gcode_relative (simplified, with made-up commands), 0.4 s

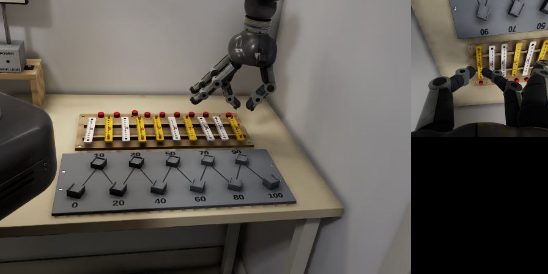R 730 -109 98, -2 2 -100, -50 87 2, 13, tips 0 -21 175, 30 119 162, 0 15 177, -30 119 162. Camera -144 -406 520, 79 35 -50, 45 -89 10

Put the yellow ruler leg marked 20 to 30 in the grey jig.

G91 G1 X13.7 Y6.2 Z-34.5 A0.2 B0.1 C5.7 S18.4
M100 (thumb) 0.0 -1.7 1.4
M100 (index) 0.0 1.3 0.0
M100 (middle) 0.0 8.2 3.1
M100 (ring) 0.0 1.3 0.0
